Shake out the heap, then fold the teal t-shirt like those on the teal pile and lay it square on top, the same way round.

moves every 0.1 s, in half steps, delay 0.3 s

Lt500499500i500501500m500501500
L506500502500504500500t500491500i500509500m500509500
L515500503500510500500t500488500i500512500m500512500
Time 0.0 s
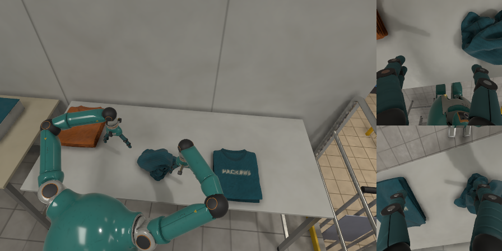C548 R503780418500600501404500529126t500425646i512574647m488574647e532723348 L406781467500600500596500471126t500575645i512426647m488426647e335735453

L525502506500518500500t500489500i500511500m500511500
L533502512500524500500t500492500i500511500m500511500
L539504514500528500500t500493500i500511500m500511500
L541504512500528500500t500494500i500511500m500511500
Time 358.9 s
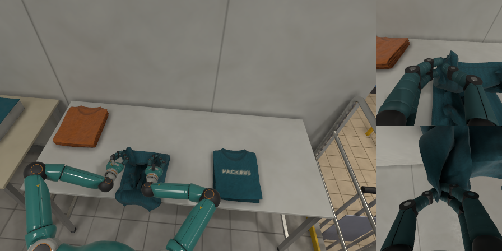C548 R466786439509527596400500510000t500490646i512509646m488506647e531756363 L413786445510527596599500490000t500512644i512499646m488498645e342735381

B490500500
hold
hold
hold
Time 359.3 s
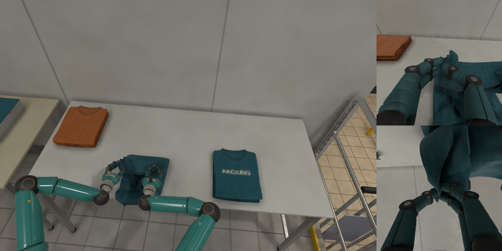C548 R464786427509527596400500510000t500490646i512509646m488506647e530756353 L411786432510527596599500490000t500512644i512499646m488498645e341735371

hold
hold
hold
hold
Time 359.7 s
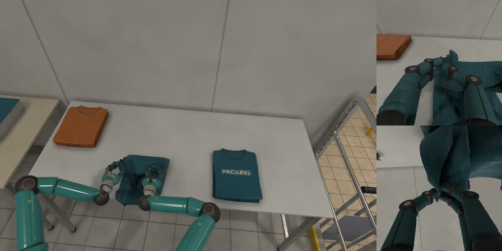C548 R465786428509527596400500510000t500490646i512509646m488506647e530756353 L412786433510528596599500490000t500512644i512499646m488498645e341735371

hold
R499506494 L499506494
R498512489503500500500 L498512489503500500500
R497518483506500499500 L500520483506500499500e526490504
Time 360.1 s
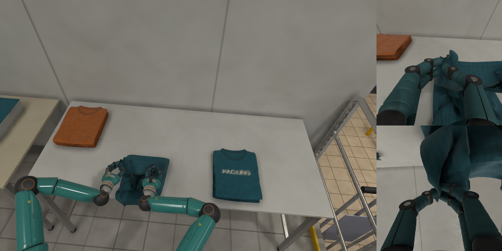C548 R465786428509527596400500510000t500490646i512509646m488506647e530756353 L412786433510528596599500490000t500512644i512499646m488498645e341735371

R498522479506500499500 L500526480506500499500e561444497
R499526477506500499500 L498526479504500501500e589422490
R498526479507500500500 L497524480504498501500e591438490
R497526480 L494524481506496499500e586462494
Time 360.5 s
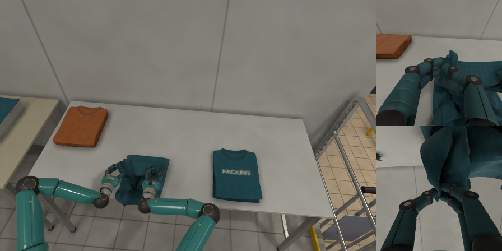C548 R464789425510525596400500510000t500490646i512509646m488506647e530759353 L411789430510525596599500489000t500512644i512499646m488498645e347730372

R497526480504498501500 L494526481506498499500e577480496
R497524480506498499500 L497526480504498501500e566494498
R500526480506500499500 L500526480504498501500e555508503
R500524480 L499526482506500499500e549512504
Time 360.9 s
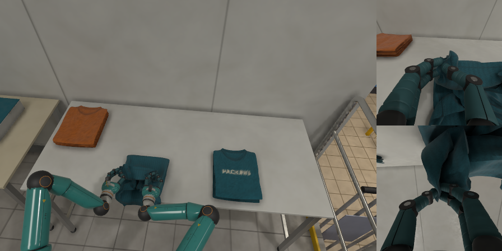C548 R464795420510521597400500510000t500490646i512509646m488506647e530764354 L411795426510521597600500490000t500512644i512499646m488498645e365721370

R497526480504500501500 L497528480e544516505
R497528480506500499500 L497528480503498500500e537522507
R499526482506500499500 L499526482504498501500e534526507
R499528482 L499528482504500501500e531530508
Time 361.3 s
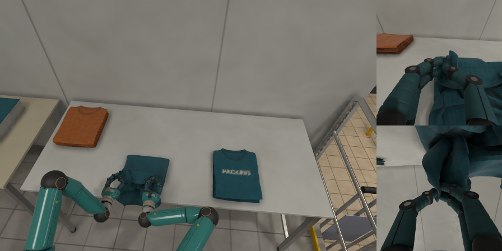C548 R463800416509518598400500509000t500490646i512509646m488506647e529769354 L410800422510517598599500490000t500512644i512499646m488498645e376723371

R497526483503500500500 L499528482503500500500e530532507
R498520486506500499500 L499522484503500500500
R500518490 L498518489503500500500
R502510494 L499510494
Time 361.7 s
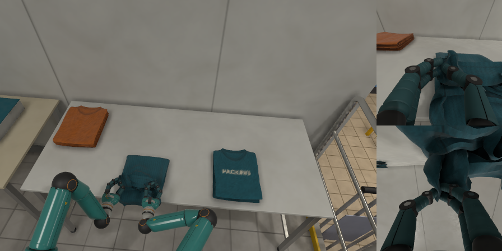C548 R463806412509515598400500509000t500490646i512509646m488506647e528773354 L410805418509514599600500490000t500512644i512499646m488498645e382727372

hold
hold
hold
hold
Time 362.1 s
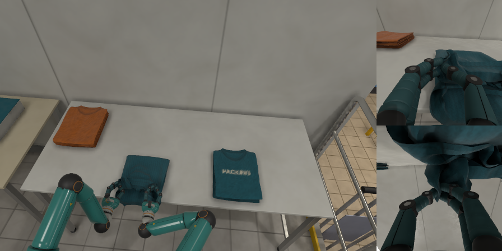C548 R463809410509512599400500509000t500490646i512509646m488506647e527776354 L410809416510512599600500490000t500512644i512499646m488498645e385732373

R501502498 L500502497
R504504495 L499504494
R507508490 L499506492
R508508489 L498508489
R508508489 L498510489
R509510487 L497508490
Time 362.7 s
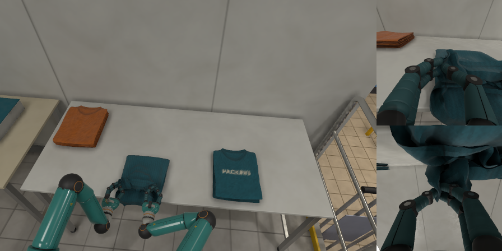C548 R464810409509512599400500509000t500490646i512509646m488506647e528777353 L410810415510512599600500490000t500512644i512499646m488498645e385733373

R509510487 L498508489
R508508489 L498508489
R507508490 L499508492
R505506494 L497506493
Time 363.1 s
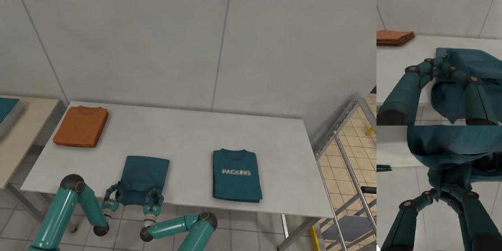C548 R466812406509512599400500509000t500490646i512509646m488506647e530778352 L409812412510512599600500490000t500512644i512499646m488498645e386735374

R502504497
hold
L500500500
hold
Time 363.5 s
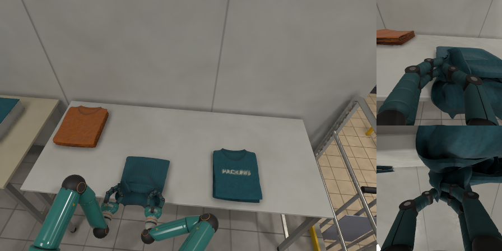C548 R467813405509512599400500509000t500490646i512509646m488506647e531779351 L409813411510512599600500490000t500512644i512499646m488498645e386737375

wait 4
Ri500477488 Lm500519489
Rt500525485i500482491m500482489 Lt500479489i500516490m500513492
Rt500508494i500497497m500498496 Lt500494497i500499497m500497498
Rt500492499i500509500m500511499 Lt500507501i500484500m500484501
Rt500488500i500512500m500514500 Lt500511502i500481501m500482502
Rt500486501i500512501m500514501 Lt500513502i500481501m500482502
Rt500492501i500507501m500508501 Lt500507501i500491501m500491501
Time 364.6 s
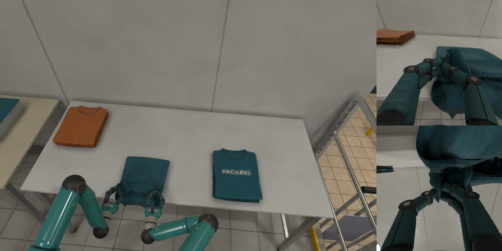C548 R467813405509512599400500509004t500489645i512511646m488509646e531779351 L409813411510512599600500490000t500511643i512495645m488493645e386737375

Rt500498500i500502500m500502500 Lt500502500m500498500
Rt500501500 Lt500499500i500501500
hold
hold
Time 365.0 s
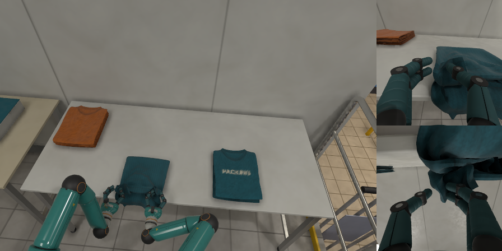C548 R467813405509512599400500509027t500477646i512521647m488521647e531779351 L409813411510512599600500490027t500523645i512478647m488478647e386737375

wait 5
R500498493 L499500494
R499498487499500502500 L499500487497498500500
R499498482497500500500 L500500480
R499498477e498498503 L498498476497500500500
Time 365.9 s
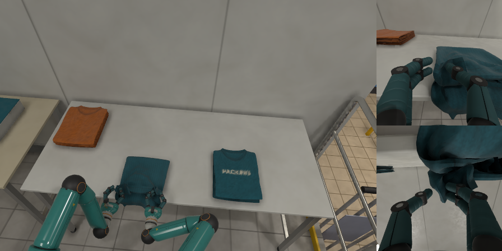C548 R467813404509512599400500509026t500478646i512521646m488521647e531779351 L409813410510512599600500490025t500522645i512479647m488479647e386737375

R499498474497500500500 L496500475e508494499
R496496475 L496498475497500500500
R499498474 L499498474496500499500
R499500474497500500500 L499500474496500499500
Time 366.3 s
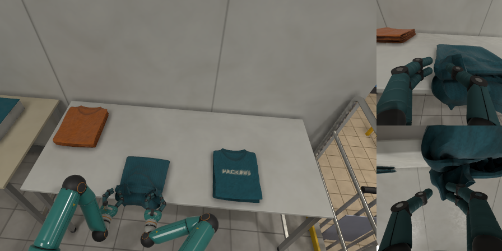C548 R466813399509514599400500509026t500478646i512521646m488521647e530779351 L408813405509515598600500491025t500522645i512479647m488479647e387737374

R496498475 L496500475497500500500
R498496476498500499500 L496500475496500502500
R498498476498500499500 L497500473e514498498
R498498476497502500500 L498498476497500500500e519494494
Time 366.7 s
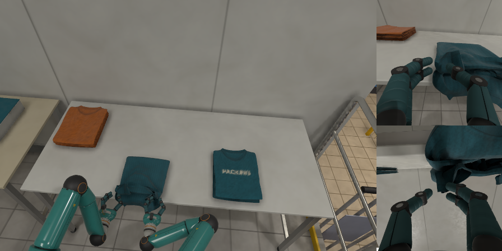C548 R466812394509516598400500509026t500478646i512521646m488521647e530781351 L408813400509517598600500491025t500522645i512479647m488479647e388737374

R498498479 L500500480e522496494
R499498484 L498500486497498500500e517496493
L499500492e511496495
hold
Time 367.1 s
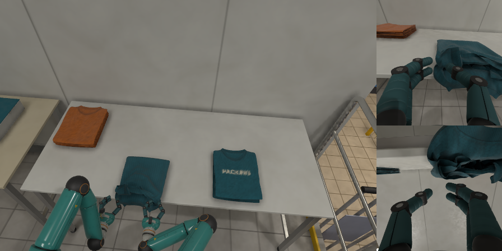C548 R465812389510517598400500510026t500478646i512521646m488521647e529782351 L407813395509520598600500491025t500522645i512479647m488479647e390737373

R500500500 L500500500
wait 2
L504484505493500500500e490460490
L507470510484502501500e509408460
L509464514479502502500e548374416
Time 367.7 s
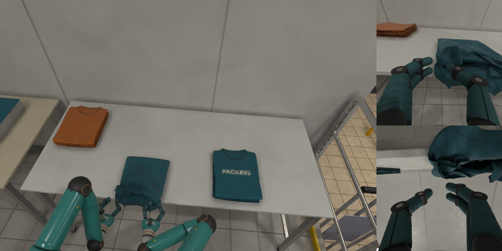C548 R465812388510517598400500510026t500478646i512521646m488521647e529783351 L407813393508521597600500491025t500522645i512479647m488479647e393736372

L510462517476498502500e526376413
L506460519475498504500e465394435
L505464524470500503500e416412459
L509472529466500503500e398432470
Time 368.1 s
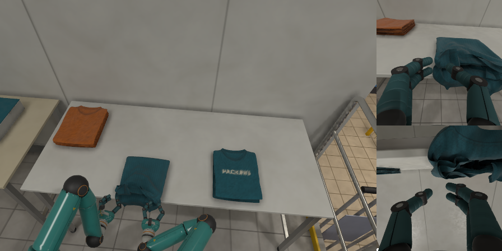C548 R465812388510517598400500510026t500478646i512521646m488521647e529783351 L409807396510532594599500490025t500522645i512479647m488479647e397714359

L514482532465500504500e405456481
L513492537465500504500e424476489
L512496541463500503500e443486493
L513498544463502503500e461494496
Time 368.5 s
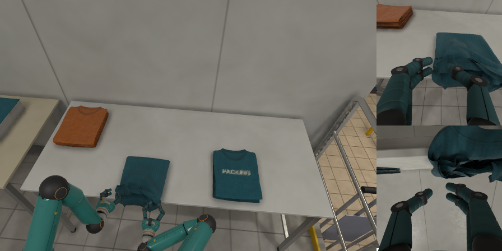C548 R465812388510517598400500510026t500478646i512521646m488521647e529783351 L410801400508550586600500491025t500522645i512479647m488479647e383701353

L511498545465502504500e480500500
L512496548468500504500e493506507
L515496548469500502500e490518520
L515502548466500503500e475540541
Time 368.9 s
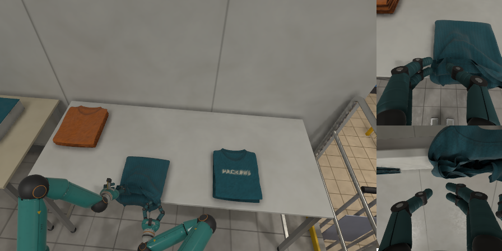C548 R465812388510517598400500510026t500478646i512521646m488521647e529783351 L413800410506574567600500491025t500522645i512479647m488479647e370697351

L515514551466502503500e463570565
L513528554466502503500e468592575
L508540543466500503500e485592565
L506544526470500503500e505576548
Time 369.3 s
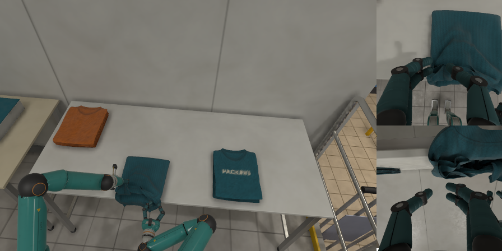C548 R465812388510517598400500510026t500478646i512521646m488521647e529783351 L416800420504588547600500492025t500522645i512479647m488479647e365706360

L503544510479502502500
L501536498489502502500
L500522497
L501506498500500500500
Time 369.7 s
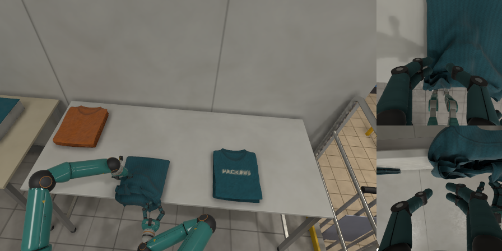C548 R465812388510517598400500510026t500478646i512521646m488521647e529783351 L418809428502597524600500491025t500522645i512479647m488479647e364723371

L500500500
hold
hold
L501506496
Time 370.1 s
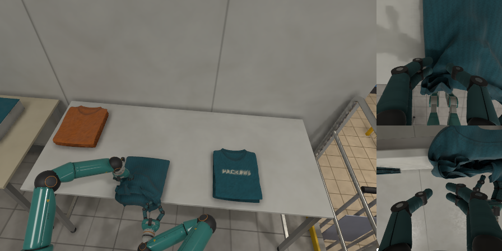C548 R465812388510517598400500510026t500478646i512521646m488521647e529783351 L418813427502598521600500491025t500522645i512479647m488479647e365725372

L501510491
L502514487
L503512485
L502508480
L501504478503500500500
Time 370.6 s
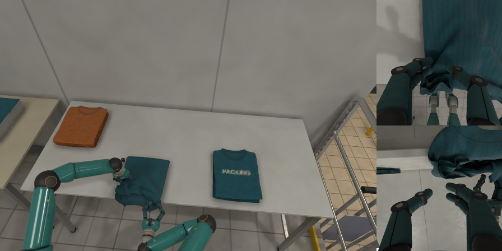C548 R465812388510517598400500510026t500478646i512521646m488521647e529783351 L418815426502598521600500491025t500522645i512479647m488479647e365725372

L499502477506500499500e485494497
L498502476e482496497
L497502473503500500500e484494495
L497500473506500499500e484494495
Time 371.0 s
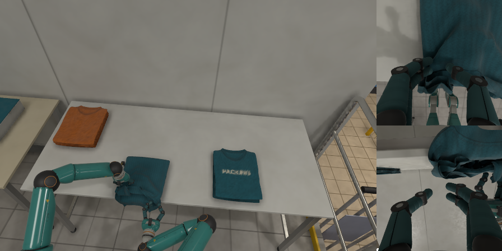C548 R465812388510517598400500510026t500478646i512521646m488521647e529783351 L418816422502597522600500491025t500522645i512479647m488479647e365723371

L497500473506500499500e486494495
L497500473504500501500e486494495
L497500473504500501500e486494495
L497500473506500499500e485496497
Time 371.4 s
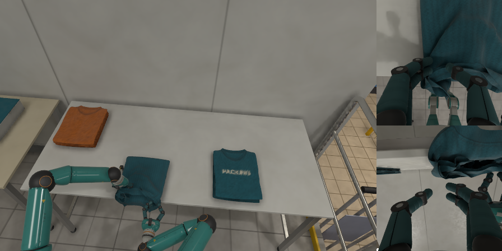C548 R465812388510517598400500510026t500478646i512521646m488521647e529783351 L418816416503596527600500491025t500522645i512479647m488479647e360722370

L496502475506500499500e485498497
L496502475506500499500e487500498
L496502475508500499500e490498497
L496502475510500500500e492496497
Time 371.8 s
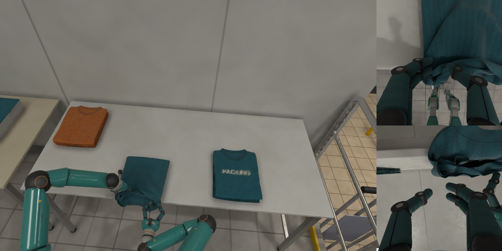C548 R465812388510517598400500510026t500478646i512521646m488521647e529783351 L417816410503595531600500491025t500522645i512479647m488479647e357721369

L494504474510500500500e491500499
L496504475511500498500e488502499
L496504475511500498500
L494504474510500500500
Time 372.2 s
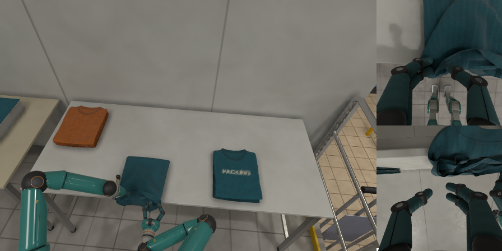C548 R465812388510517598400500510026t500478646i512521646m488521647e529783351 L416817405503593537600500491025t500522645i512479647m488479647e355720369

L494502474510500500500
L496504475510500500500
L497504480508500499500
L498504486506500499500
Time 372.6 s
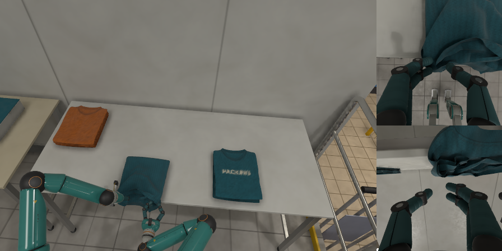C548 R465812388510517598400500510026t500478646i512521646m488521647e529783351 L415818399504589545600500491025t500522645i512479647m488479647e354720368

L499502492
hold
hold
hold
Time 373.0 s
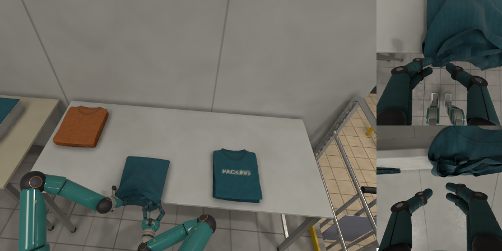C548 R465812388510517598400500510026t500478646i512521646m488521647e529783351 L415818396505587549600500491025t500522645i512479647m488479647e354720369

Re504506495
R497500500e512528484
Re518548471
R500500500500498500500e521552464
R498500499e517550463
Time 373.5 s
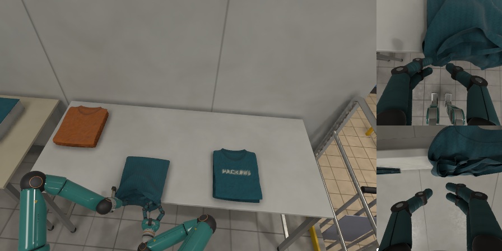C548 R465812388510517598400500510026t500478646i512521646m488521647e530786350 L415818395505587549600500491025t500522645i512479647m488479647e355720369

Re513552462
Re508554461
R498500499t500497500i500504500m500503500e506558455 L500500500t500503500i500497500m500497500
R491500496501494498500t500488500i500512500m500512500e504586426 L502492501t500512500i500488500m500488500
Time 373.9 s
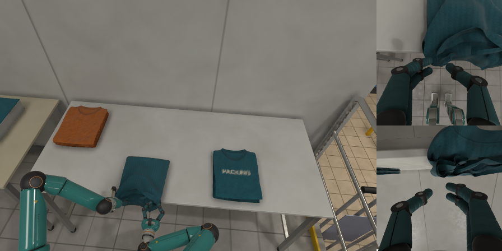C548 R465812388509518598400500509026t500478646i512521646m488521647e533797342 L415818395505587549600500491025t500522645i512479647m488479647e355720369

R497500493505492494500t500480500i500520500m500520500e502614385 L504486501497500500500t500520500i500480500m500480500
R500500490507490490500t500479500i500521500m500521500e484628355 L507482500t500525500i500475500m500475500
R506496492508490486500e459624332 L509480504497500500500t500527500i500473500m500473500
R507496493508492486500e435608331 L506480505496500499500t500527500i500473500m500473500
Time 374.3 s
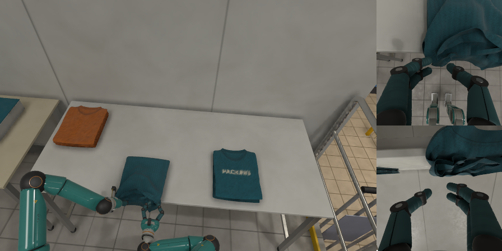C548 R464812387507518598400501507039t500471646i512527647m488527647e534816326 L415817396505587549600500491038t500528646i512473647m488473647e354719368

R509498491509492487500e412586335 L506480505494500501500t500528499i500472499m500472499
R510500490510488483500e384568329 L510476507494500501500t500518499
R514498488514486478500e365546335 L515472511494500501500
R517498487515486476500e384518371 L516472512494500501500t500503500
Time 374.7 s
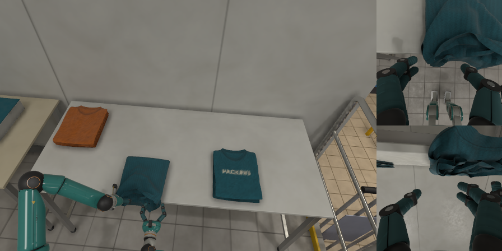C548 R466812386503514599401510502072t500455646i512544647m488544647e525835299 L416813396505588547600500491094t500557646i512445648m488445648e354717367

R517500487513486475500e440498419 L518478513492500501500t500501500
R513500489512484477500e506490458 L518482516492500501500
R513504489510484475500e552484479 L518488516492500501500
R511504491510484475500 L521494515493500500500
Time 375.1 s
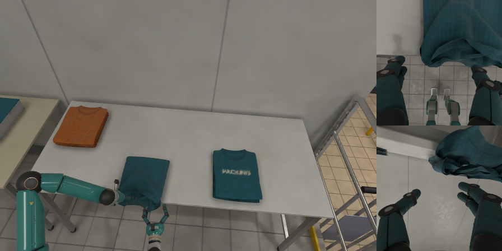C548 R469813383494507600404528493074t500454646i512545646m488545647e498845263 L419807398504591542600500491126t500575645i512426646m488426646e355715365

R513506492509484477500 L521496518493500500500
R512508494509484477500 L524500522490500500500e523508509
R512510494509484477500 L527500524489500502500
R512510494509486477500 L529500528489500502500
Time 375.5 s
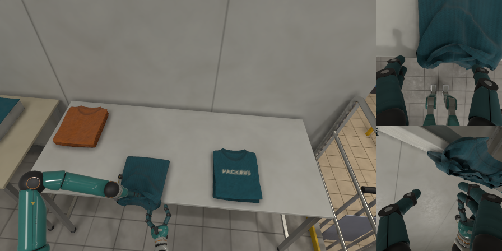C548 R472813381483501598413547484074t500454646i512545646m488545647e512840260 L424805401504593536600500491126t500575645i512426646m488426646e358716367

R512512494508486476500 L530500530489500502500
R512512494509484474500 L531500532490500500500
R512514494510484475500 L531500532490500500500
R512514494509484477500 L526500532489500502500
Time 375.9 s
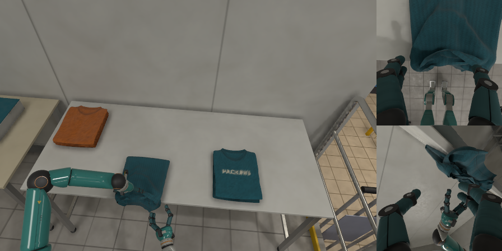C548 R474815379471499596425562478074t500454646i512545646m488545647e527832260 L430805407503596528600500491126t500575645i512426646m488426646e365720370

R512514497509484477500 L525500530489500502500
R512512497509484477500 L520500527490500500500
R511514495510486475500 L516500522490500500500
R510514497510486475500 L510504517493500500500
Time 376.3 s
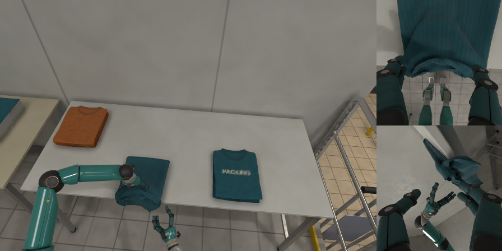C548 R476817378459499591441577475074t500454646i512545646m488545647e539824261 L436805414501598520600500491126t500575645i512426646m488426646e372726373

R510514500508484476500 L507506515494500501500
R510512500508484476500 L505510514494500501500
R510514497509484477500 L506514512496500499500
R510516497509484477500 L506518512496500499500
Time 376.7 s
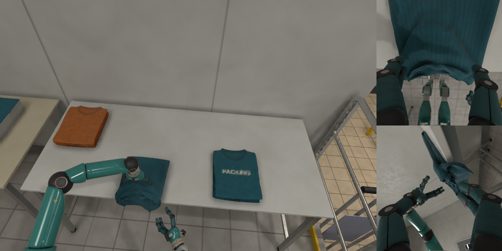C548 R478820377449501586459588475074t500454646i512545646m488545647e547816263 L439805418501599513600500491126t500575645i512426646m488426646e377731374

R508514499510484475500 L505522511494500501500
R508516499509486477500 L503524510
R508516499509486477500 L503524507497500500500
R506512499507488480500 L502522504497500500500
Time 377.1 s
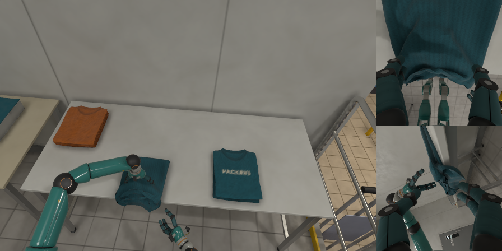C548 R480823377439506579479595477074t500454646i512545646m488545647e553808267 L440809421501600509600500491126t500575645i512426646m488426646e380736375

R504508501505490486500 L500516503497500500500
R503504500
hold
R500500500
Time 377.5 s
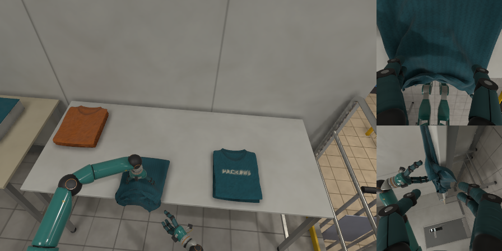C548 R481826376434510574495598482074t500454646i512545646m488545647e556804269 L441813422501600506600500490126t500575645i512426646m488426646e382739376

L500500500
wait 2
L500502500
L500504500
L500508500
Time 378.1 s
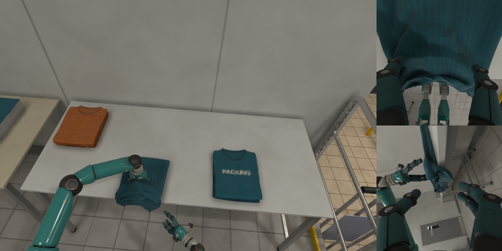C548 R482827376432511573498598483074t500454646i512545646m488545647e556803270 L441814422500600506600500490126t500575645i512426646m488426646e382740376

L500510500
L500512500
L500512500
L500512500
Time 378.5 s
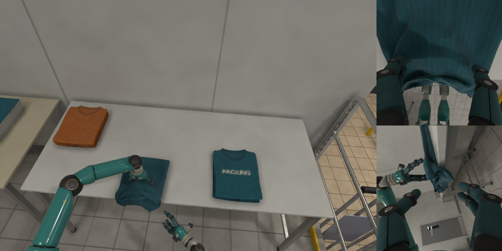C548 R482827376432511573498598483074t500454646i512545646m488545647e556803270 L441816422500600506600500490126t500575645i512426646m488426646e382741376

L500512500
L500512500
L501510498
L501510498
